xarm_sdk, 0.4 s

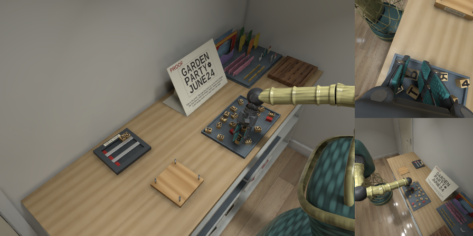R 564 -530 76, -6 42 -91, 99 12 0, 31. Base. Camera 124 343 1149, 50 -50 -71, -70 -71 1
arm.set_servo_cartesian([564.0, -529.9, 76.5, -179.7, -25.0, 96.8])
arm.set_gripper_position(235)
base.move(0.0, 0.0, 0.0)

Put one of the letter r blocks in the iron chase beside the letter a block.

arm.set_servo_cartesian([604.2, -492.4, 98.1, -179.7, -25.1, 96.4])
arm.set_gripper_position(176)
